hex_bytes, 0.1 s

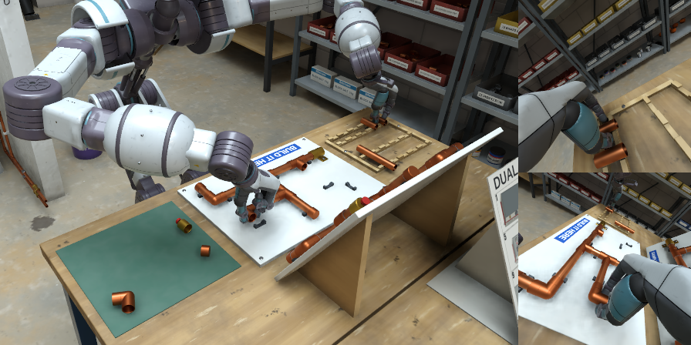R 14 769 926, -13 99 2, 79 8 61, 10, tips 23 35 153, 24 76 155, 9 56 78. L 446 777 1475, 0 100 0, -72 0 -69, 14, tips 21 -34 153, 23 -83 155, 9 -54 93. Base. Camera 1607, 2 57 82, 100 -4 0

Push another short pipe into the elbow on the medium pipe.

800800800800800800FFF800800800800800800800800800800800800800800800E17800800800800800800800800800800800800
